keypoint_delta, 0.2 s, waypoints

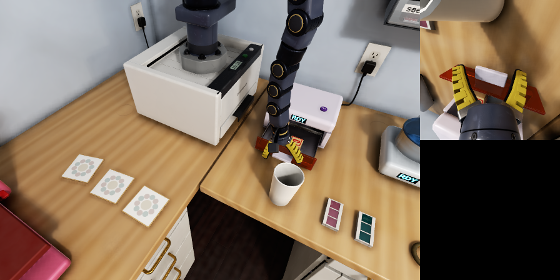R 221 557 446, 22 94 -26, -84 31 43, 72. Camera 605, 0 73 68, 100 0 0

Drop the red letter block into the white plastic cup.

R496469503496502502504498498
